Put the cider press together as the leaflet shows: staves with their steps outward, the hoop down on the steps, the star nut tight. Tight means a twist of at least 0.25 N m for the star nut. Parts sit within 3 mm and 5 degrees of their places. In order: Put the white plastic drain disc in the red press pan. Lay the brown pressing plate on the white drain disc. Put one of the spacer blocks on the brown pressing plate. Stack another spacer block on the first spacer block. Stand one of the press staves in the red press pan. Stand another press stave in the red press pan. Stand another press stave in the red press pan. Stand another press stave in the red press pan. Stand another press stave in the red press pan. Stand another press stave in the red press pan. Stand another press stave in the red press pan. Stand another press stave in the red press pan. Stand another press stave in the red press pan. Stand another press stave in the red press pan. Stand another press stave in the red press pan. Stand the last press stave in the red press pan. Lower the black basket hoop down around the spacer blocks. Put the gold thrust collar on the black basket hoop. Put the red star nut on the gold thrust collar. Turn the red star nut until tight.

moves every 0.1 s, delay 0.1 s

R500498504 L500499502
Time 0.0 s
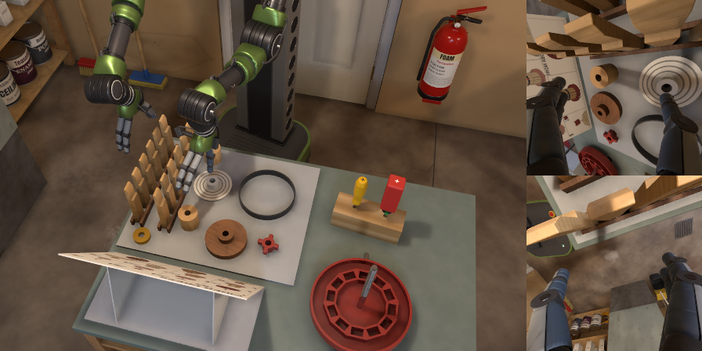C553 R409778502500600500455500411126t500425646i512574647m488574647e414685564 L455778459478588457540548578126t500575645i512426647m488426647e500730546

R495502506500502501500 L500495503496504500500
R486507508500505502500 L501488506489510501500
R474515512499512503500 L501481507482517500500
R472515512499513503500 L501476508475524498500
R480510510 L500478506477522497500
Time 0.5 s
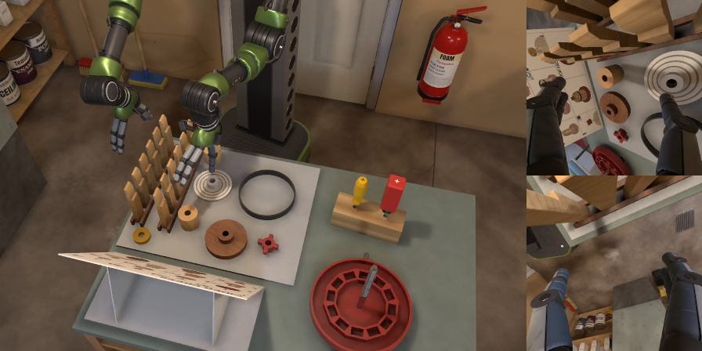C553 R402782504497600501446499416126t500425646i512574647m488574647e411686565 L455773460470579447552560561126t500575645i512426647m488426647e502737554

L500486504
R499500504500501501500 L500493502
hold
hold
hold
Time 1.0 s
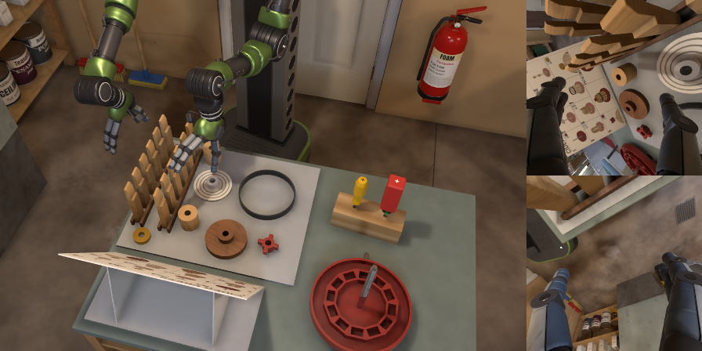C553 R400784505496600501443498418126t500425646i512574647m488574647e409687565 L455769461465573442559566546126t500575645i512426647m488426647e504741559

hold
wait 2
L500499502
L500499502
hold
L500498502
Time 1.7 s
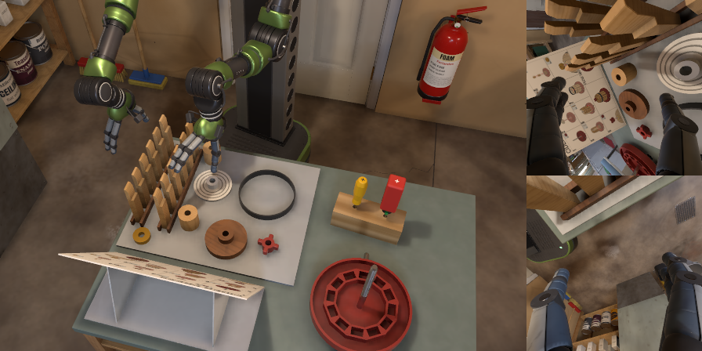C553 R400784505496600501443498418126t500425646i512574647m488574647e410687565 L455769461465573442559566547126t500575645i512426647m488426647e504741559

hold
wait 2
R500498503
R499499503499501500500
R495500503499503501500
R489502503499506502500
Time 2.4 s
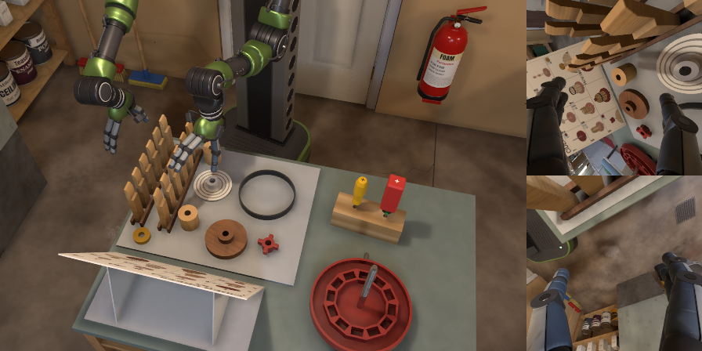C553 R399784505496600500443498418126t500425646i512574647m488574647e409687565 L455769461465573442559566547126t500575645i512426647m488426647e504741559

R481504504499510503500
R472507505498514503500
R465508506498518504500e483529516
R458510509497521505500e481534520
R452511513497525506500e480537523
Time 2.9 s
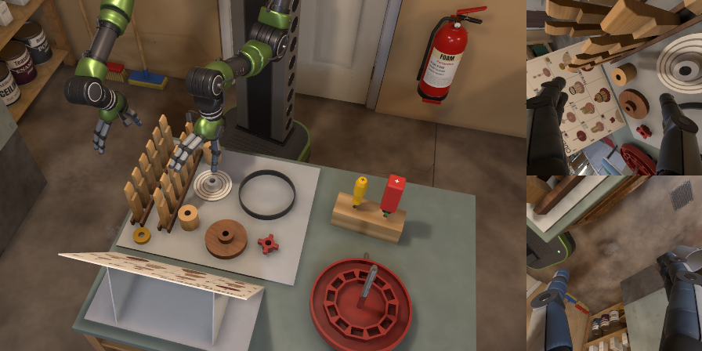C553 R389787505491600500429494430126t500425646i512574647m488574647e404696570 L455769461465573442559566547126t500575645i512426647m488426647e504741559

R447511519497529507500
R444512525498532507500
R442511531498535506500
R442509537498537506500 L500499501
R444509546498539505500
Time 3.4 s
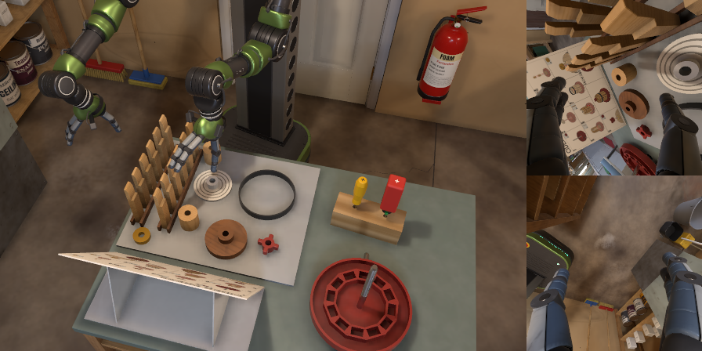C553 R363792515482598504405484474126t500425646i512574647m488574647e394713584 L455769461465573442559566547126t500575645i512426647m488426647e504741559

R447508554499542504500
R452507563500544503500
R459506570501546502500
R469505576502546501500
R479503578502547500500
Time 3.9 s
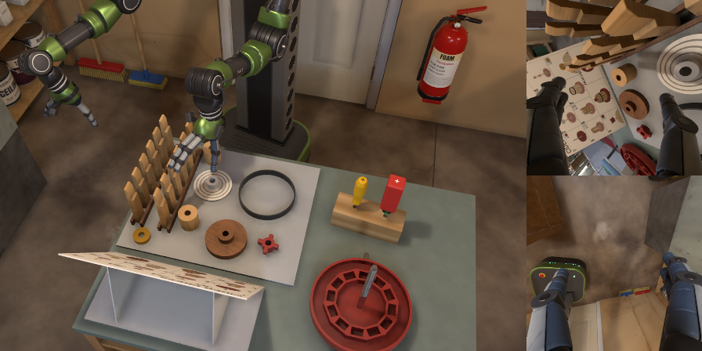C553 R344796538483598514407480530126t500425646i512574647m488574647e391733606 L455769461465573442559566546126t500575645i512426647m488426647e504741559

R488500579502546498500
R497497577501546497500
R505493574501544495500
R512491569501542494500
R518488564501540493500
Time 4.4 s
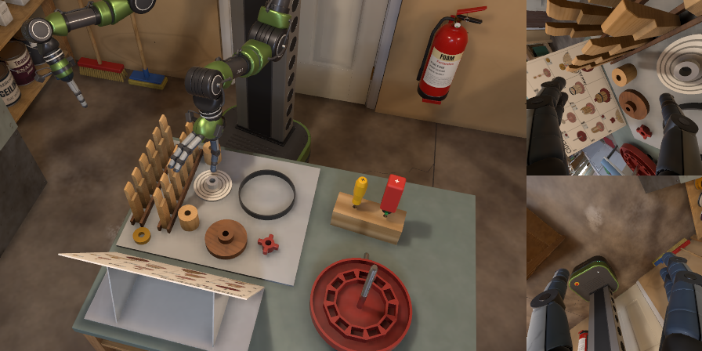C553 R341795571500598522445482581126t500425646i512574647m488574647e399747629 L455769461465573442559566546126t500575645i512426647m488426647e504741559

R523487558500538493500
R526485551500535493500
R527485544499531493500
R527484537499528493500
R525485531499524494500
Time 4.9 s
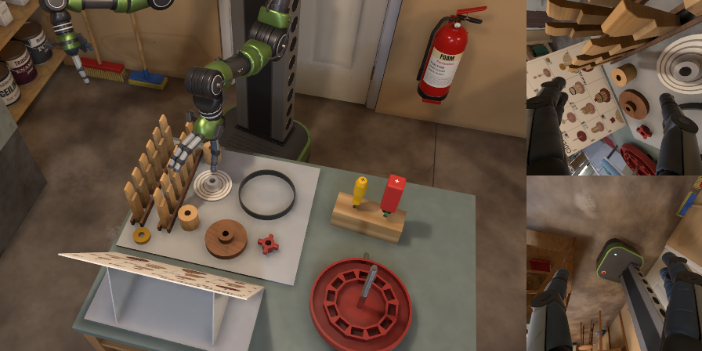C553 R351789593520597515492487599126t500425646i512574647m488574647e413753644 L455769461465573442559566546126t500575645i512426647m488426647e504740559

R522486524499520494500
R519488519499516495500
R514491514499512496500
R510494509
R505497505500504499500
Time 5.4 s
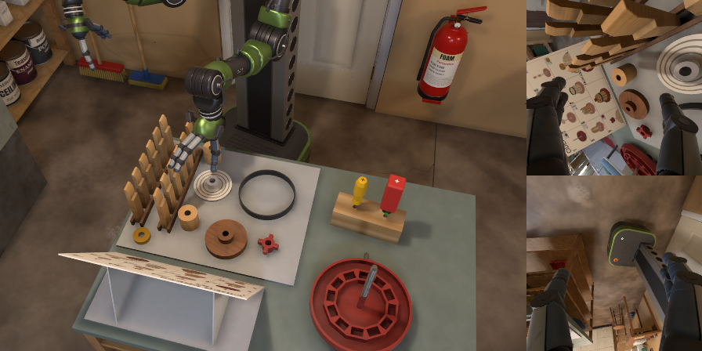C553 R359784602530595506517488598126t500425646i512574647m488574647e421755649 L455769461465573442559566546126t500575645i512426647m488426647e504740559

R503498502
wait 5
R501499501
hold
hold
R501498501 L501498501
R501494501e499494499 L501494501e500494499
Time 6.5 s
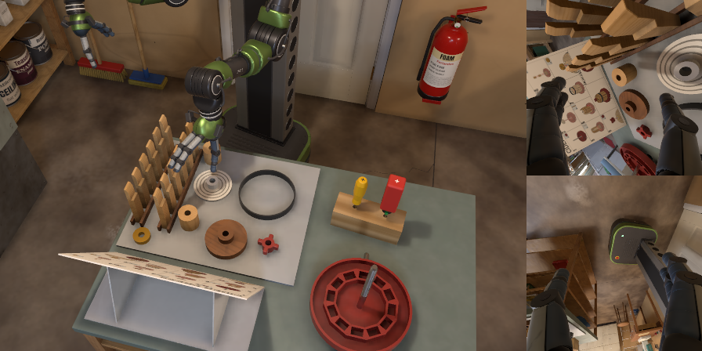C553 R360784603531595506519488597126t500425646i512574647m488574647e421755650 L455769461465573442559566546126t500575645i512426647m488426647e504740559

R501486501e499487499 L501487501e500487499
R501478501e499479499 L501478501e500479499
R501471501e498475499 L501471501e499474498
R501468501e497473499 L501467501e499472498
R501469501e497473499 L501469501e499472498
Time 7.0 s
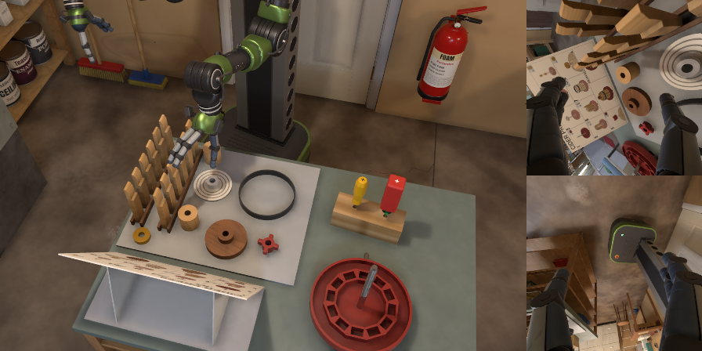C553 R360776603531595506519488597126t500425646i512574647m488574647e421747650 L455761461465573442559566546126t500575645i512426647m488426647e504732558

R501472500e498473499 L501472501e499473499
R501472500e498473499 L501472501e499473499
R501473500e498473499 L501473501e500473499
R501472501e498473499 L501472500e500473499
R501473501e499474499 L501473501e500473499
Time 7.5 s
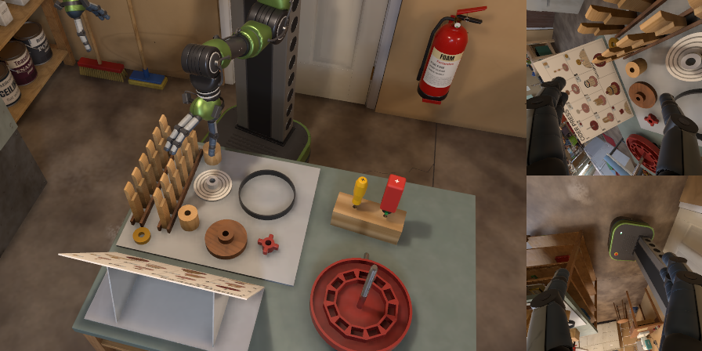C553 R360763603531595506519488597126t500425646i512574647m488574647e421736649 L455748461465573442559566546126t500575645i512426647m488426647e504721558

R501474501e499474499 L501474501e500473499
R501475501e499474499 L501475501e500473499
R501478501e500474500 L501478501e500474500
R501484501e501478500 L501484501e500478501
R501492501
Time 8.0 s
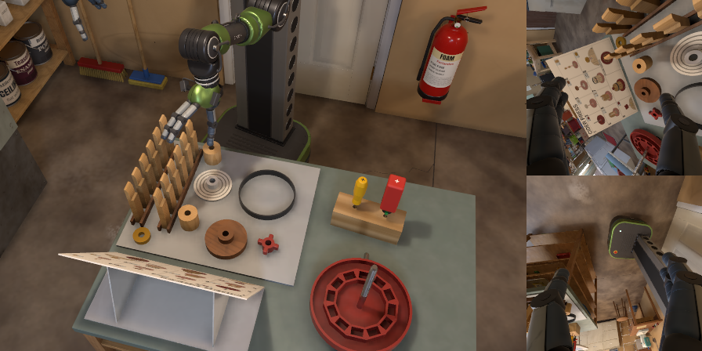C553 R360753603531595506519488597126t500425646i512574647m488574647e421725650 L455738461465573442559566546126t500575645i512426647m488426647e504710559

hold
hold
hold
hold
B501505495
B504514486
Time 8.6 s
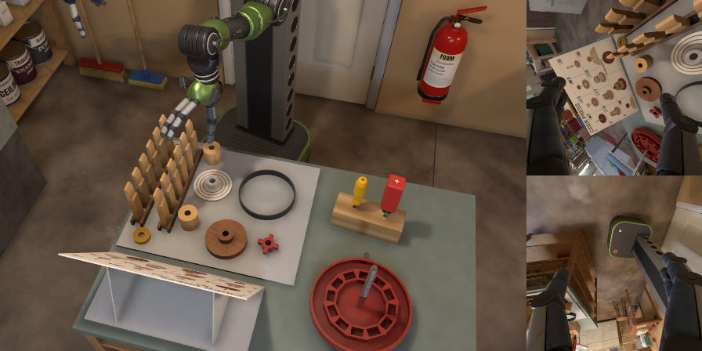C553 R360753603531595505520488597126t500425646i512574647m488574647e422724650 L454737461465573442560566546126t500575645i512426647m488426647e504709558

B507525475
B510536465
B512545456
B515552449
L502500499 B517558443
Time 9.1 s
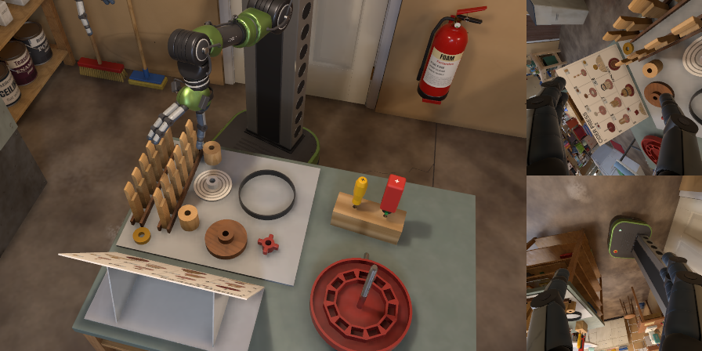C553 R370752606531595501533488594126t500425646i512574647m488574647e438724644 L444738453457573447565566538126t500575645i512426647m488426647e507709542

B519562439
B519563437
B519563437
B519562438
B518558442
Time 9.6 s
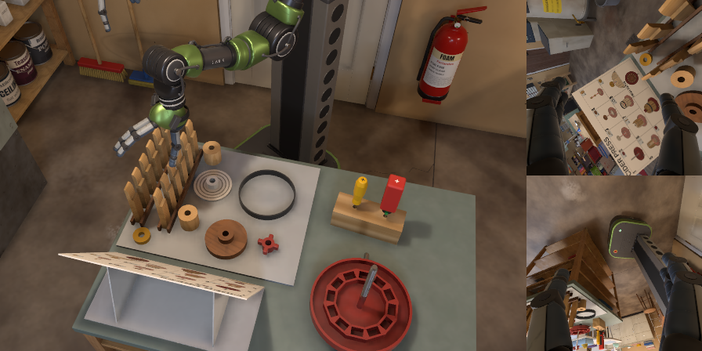C553 R388752609531595494554488583126t500425646i512574647m488574647e463724630 L424738443446573459572566521126t500575645i512426647m488426647e506709515

B515553448
B513545455
B510537463
B507527473
B504516484
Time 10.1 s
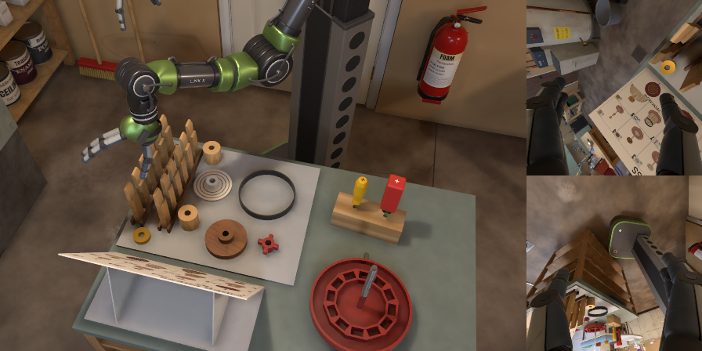C553 R401752608529595489566488574126t500425646i512574647m488574647e477724618 L410738438440573468575566510126t500575645i512426647m488426647e502709497

hold
hold
hold
hold
hold
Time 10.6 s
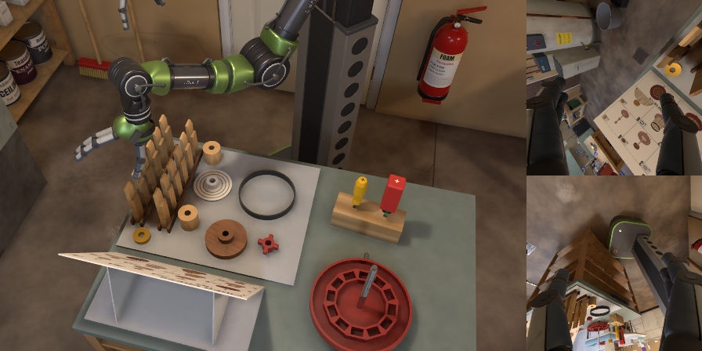C553 R401752609529595489567488573126t500425646i512574647m488574647e478724617 L409737439440573468575566509126t500575645i512426647m488426647e502709496

hold
L508500499500501500500t500494500i500506500m500506500
L516500502498503500500t500488500i500512500m500512500
L530504505496507499500t500488500i500512500m500512500
L541509508494512499500t500489500i500511500m500511500
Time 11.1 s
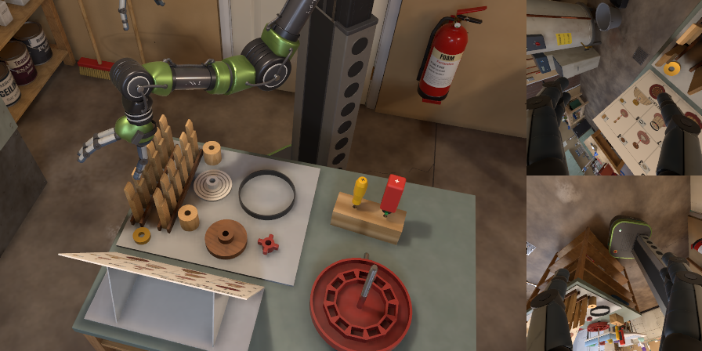C553 R401752608529595489567488573126t500425646i512574647m488574647e478724617 L412738438439573469575566507115t500567646i512435647m488435647e505712498

L552519509492518497500t500489500i500511500m500511500
L558527511489523496500t500489500i500511500m500511500
L557534513486528494500t500489500i500511500m500511500
L554538516484531492500t500489500i500511500m500511500
L548538520483533490500t500489500i500511500m500511500
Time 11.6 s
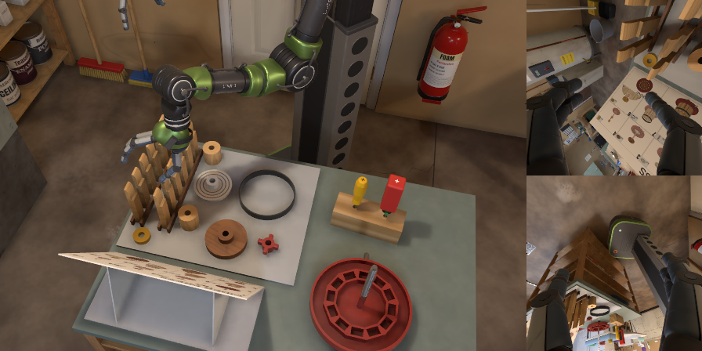C553 R401752608529595489567488573126t500425646i512574647m488574647e478724617 L435749444435573479575558469079t500549646i512452647m488452647e527721509

L545538524483534489500t500489500i500511500m500511500
L542537527483534488500t500498500i500502500m500502500
L541537530483534487500t500487498i500510499m500510499
L539539533483534487500t500498500i500501500m500501500
L537542535484533486500t500486497i500511498m500511498
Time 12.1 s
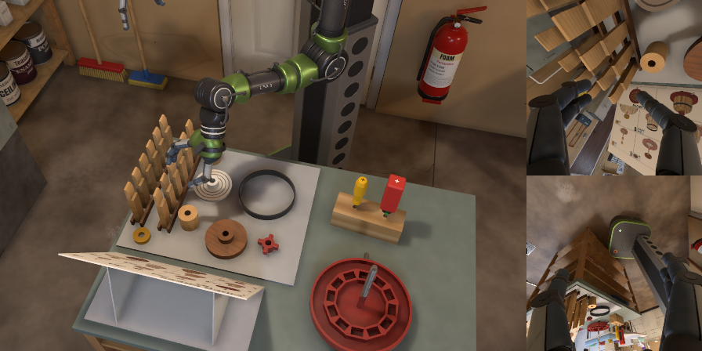C553 R401752608529595489567488573126t500425646i512574647m488574647e478724617 L452764454440579491558536427056t500536645i512463647m488463647e547724523

L533546536485530487500t500501500i500501500m500501500
L528548536486527488500
L521548531489522490500
L515544525492517492500
L509537515495510495500
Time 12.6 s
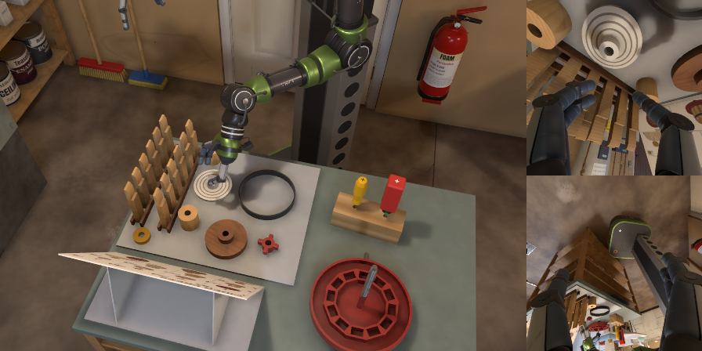C553 R401752608529595489567488573126t500425646i512574647m488574647e478724617 L464786470454589496525509404053t500536645i512466646m488466646e560723530

L505529508
L503518503499502500500
hold
hold
L501500500500500500500
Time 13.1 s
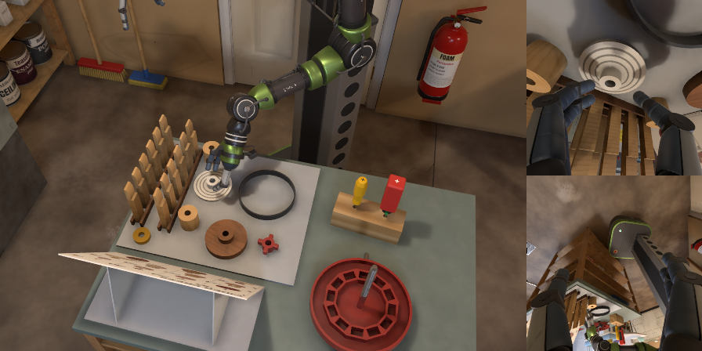C553 R401752608529595489567488573126t500425646i512574647m488574647e478724617 L465794472455589496521506402053t500536645i512466646m488466646e561723530

hold
hold
L501507501
L501513503500500501500
L501518503
L501518503t500496500i500504500m500504500
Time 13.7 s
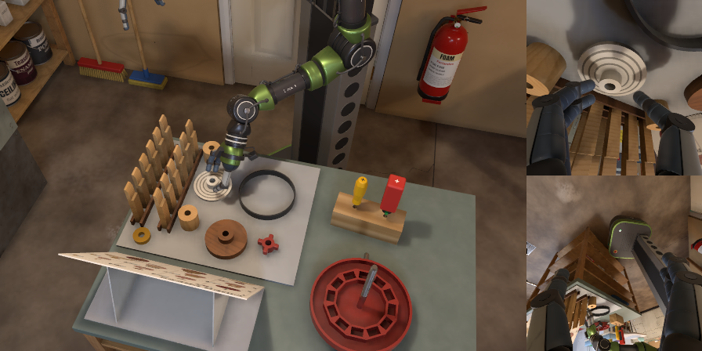C553 R401752608529595489567488573126t500425646i512574647m488574647e478724617 L465797472455589496521506402053t500536645i512466646m488466646e561723530

L501515502t500488500i500512500m500512500
L501511501
Lt500489500i500512500m500512500
Lt500489500i500512500m500498500
Lt500501500i500512500
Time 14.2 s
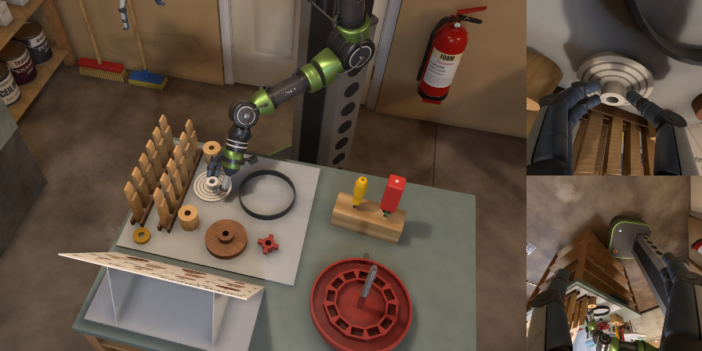C553 R401752609529595489567488573126t500425646i512574647m488574647e478724617 L465801473454589497521507402032t500524645i512474646m488475647e560723529

Lt500496498i500503499m500505498
Lt500487495i500509497m500514497
Lt500478491i500515494m500520494
Lt500478491i500517495m500519494
L502503500499500500500t500479491i500511497m500521493
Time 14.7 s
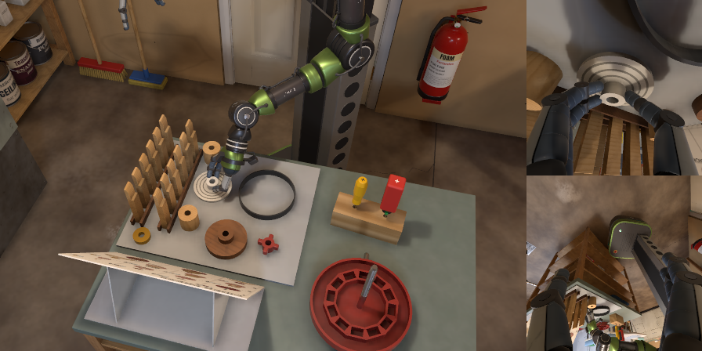C553 R401752608529595489567488573126t500425646i512574647m488574647e478724617 L465801473454589497521507402026t500521644i512481644m488475646e560723529

L502497500m500522493
L503486499499499500500
L507472494499497500500t500480492
L514458487499494499500t500486496i500507499m500518495
L524451478499490499500t500488496i500506499
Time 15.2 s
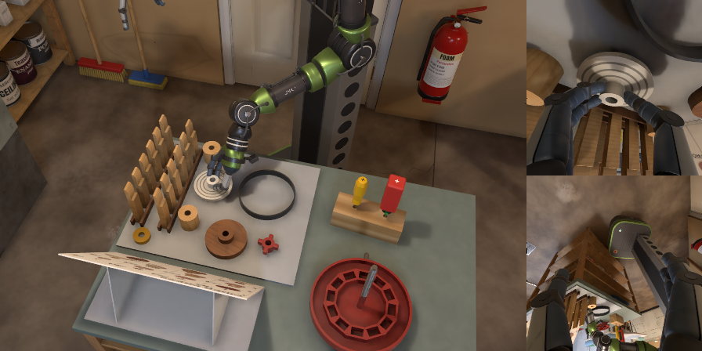C553 R401752608529595489567488573126t500425646i512574647m488574647e478724617 L466796471454589495522506403025t500520644i512480645m488475647e562722531

L533447469499487499500t500485495i500508498m500520494
L541447462499483499500t500483493i500509497m500522493
L544449457499480498500t500481492i500510496m500523492
L547452455499478498500
L548455454499476498500
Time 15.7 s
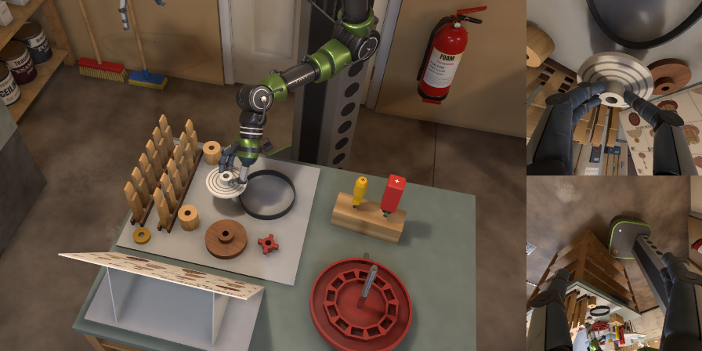C553 R401752608529595489567488573126t500425646i512574647m488574647e478724617 L483772455459590483546505411025t500520644i512481645m488475647e562722537

L549457453499474498500
L550458452499472497500
L551460450499471498500
L552462450499470498500
L552464449499469499500
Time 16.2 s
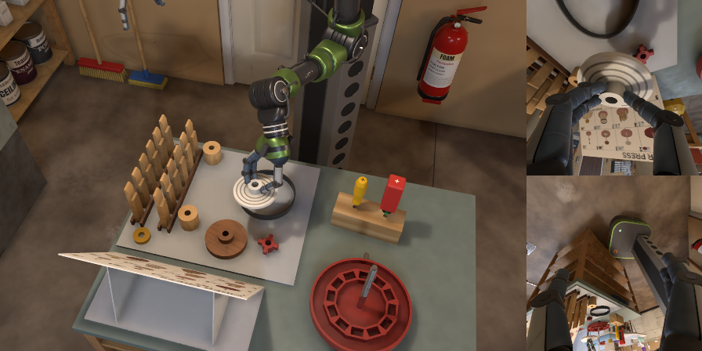C553 R401752608529595489567488573126t500425646i512574647m488574647e478724617 L504755434471590468577503436024t500520644i512481645m488475647e553723533

L553466449499469499500
L554468449499469500500
L555470448499470500500
L556472447499470501500t500482493i500509497m500524491
L557475447499471501500
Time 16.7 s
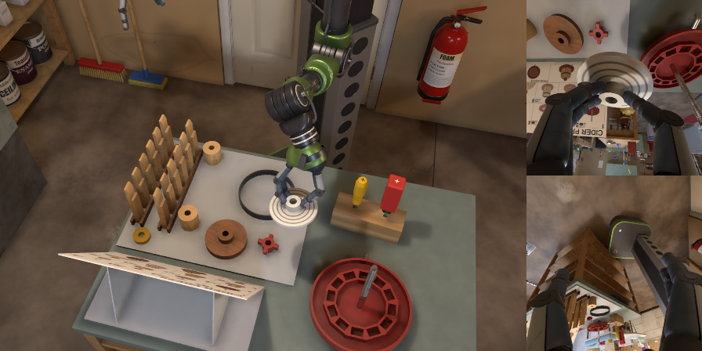C553 R401752608529595489567488573126t500425646i512574647m488574647e478724617 L526742412487590458597503475024t500520644i512481645m488475647e543724515

L558478446499473501500
L559483445499474501500
L558490446499477501500
L556497448499479501500
L550503454499483501500
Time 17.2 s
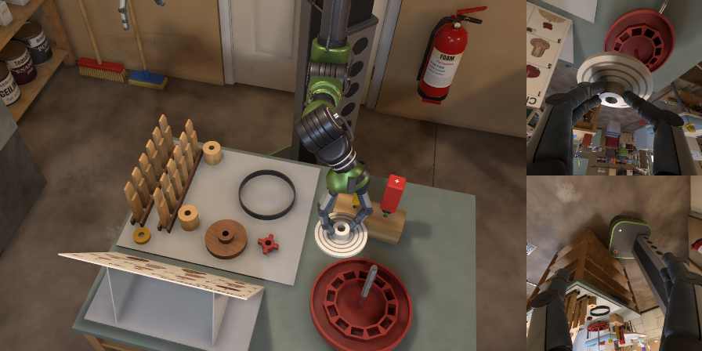C553 R401752608529595489567488573126t500425646i512574647m488574647e478724617 L551736389500589455599505511024t500520644i512481645m488475647e542719491

L541506462498487501500
L529510474499492501500
L517513485499495500500
L508513494
hold
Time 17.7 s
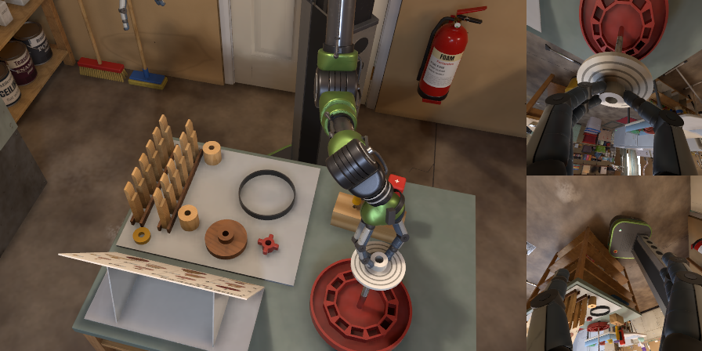C553 R401752608529595489567488573126t500425646i512574647m488574647e478724617 L563741378505589455597506524024t500520644i512481645m488475647e545715481

hold
hold
L501499501
L501499501
L500499502500500501500
L498499505501500504500
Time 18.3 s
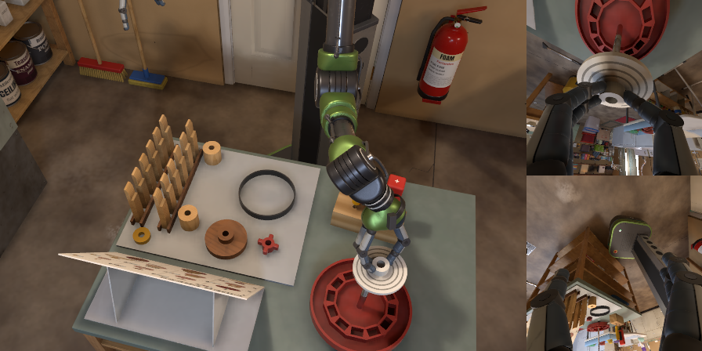C553 R401752608529595489567488573126t500425646i512574647m488574647e478724617 L563742377505589455597507524024t500520644i512481645m488475647e545715481

L496498509503500507500
L496499508m500525490
L498501506
L499505503
L500508502
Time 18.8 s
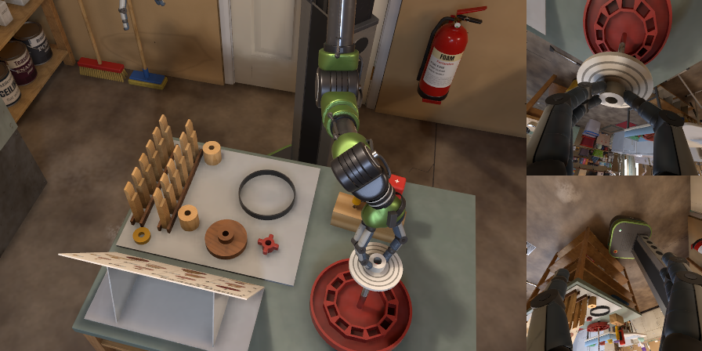C553 R401752608529595489567488573126t500425646i512574647m488574647e478724617 L561743380500590457596512524024t500520644i512481645m488475647e545715482

L500511501
L501514501
L501518501
L501523501
L500532502
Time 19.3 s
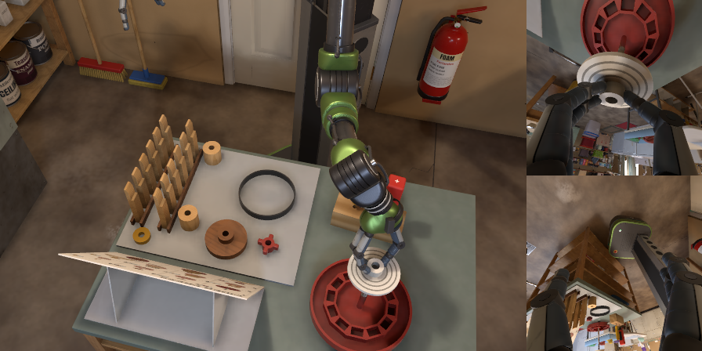C553 R401752608529595489567488573126t500425646i512574647m488574647e478724617 L562750379500590457596512524024t500520644i512481645m488475647e545716483

L500542502499500500500
L500548502498500500500
L501551502
L501551502498500500500
L501552502
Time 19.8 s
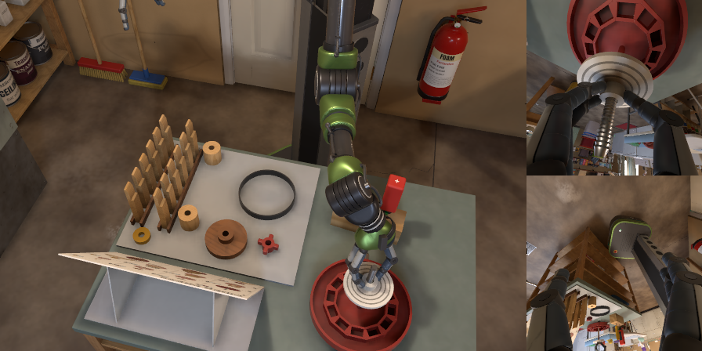C553 R401752608529595489567488573126t500425646i512574647m488574647e478724617 L561770379500590456596512524024t500520644i512481645m488475647e545717486

L500552502t500483494i500508498
L500550502
L500543502
L500535501
L501525501
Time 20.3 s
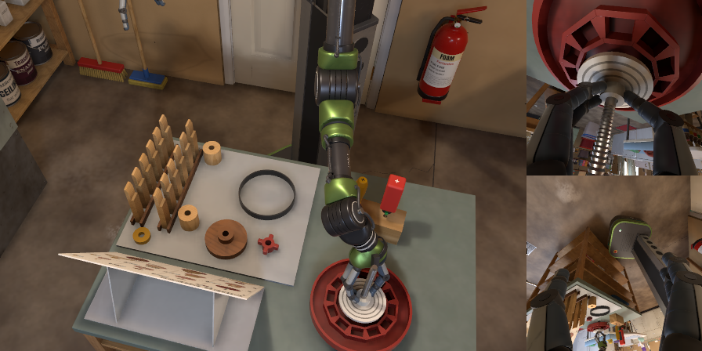C553 R401752608529595489567488573126t500425646i512574647m488574647e478724617 L561790380500589455596512524024t500520644i512482645m488476646e545716484

L501517502
L501511502
L500507501t500486496i500505499m500519493
Lt500495498i500502499m500507498
L500500501t500501500i500499500m500499500
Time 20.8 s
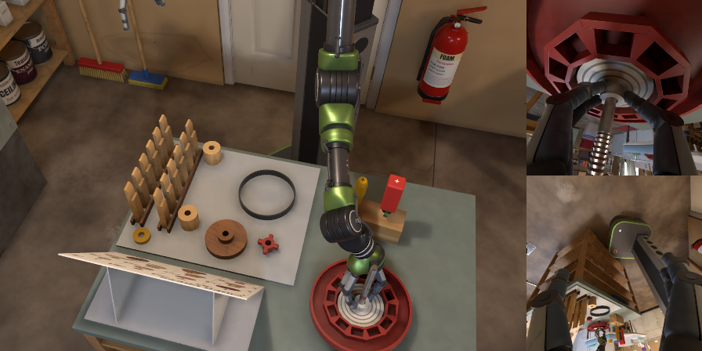C553 R401752608529595489567488573126t500425646i512574647m488574647e478724617 L561796380500589455596512524025t500521644i512481645m488475646e545715482

Lt500502500i500498500m500498500
Lt500503500i500497500m500497500
Lt500504500i500496500m500496500
Lt500508501i500491501m500495500
Lt500510501m500498500
L501499501t500510501i500493501
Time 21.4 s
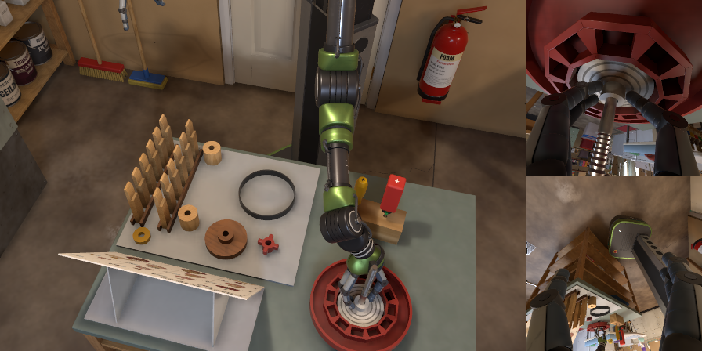C553 R401752608529595489567488573126t500425646i512574647m488574647e478724617 L561796380500589455596512524039t500528645i512473646m488469647e545716482

Lt500509501
L501492505t500509501i500496500m500498500
L501480511
L499469517t500502500
L497462522500502500500i500496500m500496500
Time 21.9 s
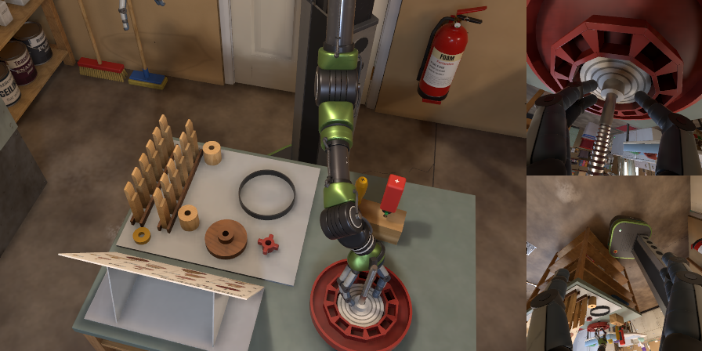C553 R401752608529595489567488573126t500425646i512574647m488574647e478724617 L561789383500589455596512524053t500538646i512468646m488468647e545718487

L488460527500506500500t500502500i500493500m500493500
L477461531500510500500
L461467536500516500500
L447474538500522500500
L437484538500527500500
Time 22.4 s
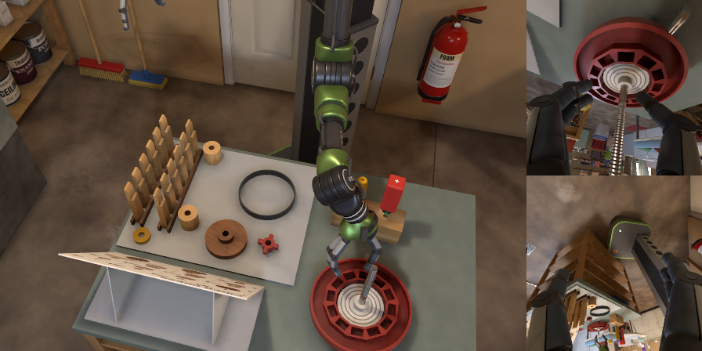C553 R401752608529595489567488573126t500425646i512574647m488574647e478724617 L550776395493589456599512508061t500540646i512462646m488461647e544723504

L431494536500530500500
L428502533500533500500
L427506530499535500500
L427505529499536500500
L427503529499536500500
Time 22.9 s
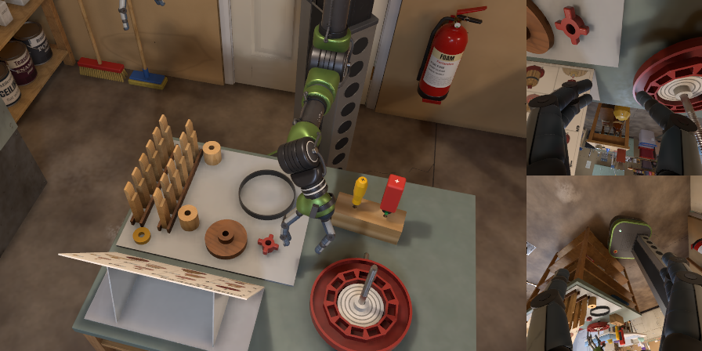C553 R401752608529595489567488573126t500425646i512574647m488574647e478724617 L519775409475589463592510462062t500540646i512461646m488461647e544724518

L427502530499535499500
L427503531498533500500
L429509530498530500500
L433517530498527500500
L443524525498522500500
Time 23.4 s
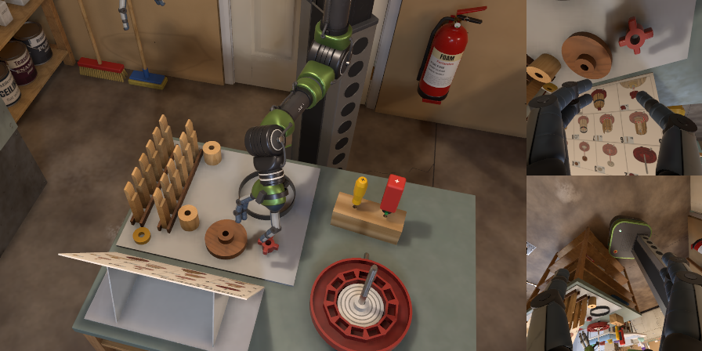C553 R401752608529595489567488573126t500425646i512574647m488574647e478724617 L486779423462589477563507422062t500540646i512461646m488461647e545724521

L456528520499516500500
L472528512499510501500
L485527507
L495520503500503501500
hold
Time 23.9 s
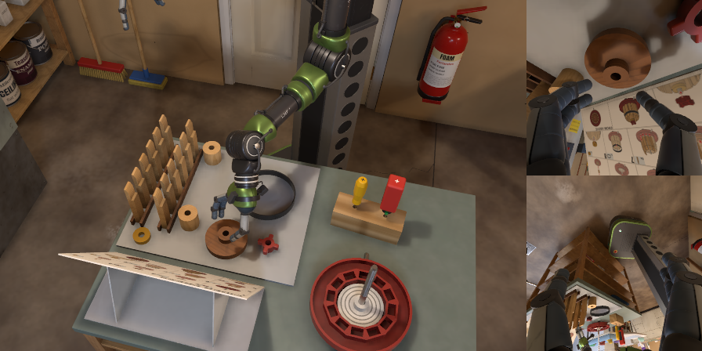C553 R401752608529595489567488573126t500425646i512574647m488574647e478724617 L476789427459589481553506415062t500540646i512461646m488461647e543724519

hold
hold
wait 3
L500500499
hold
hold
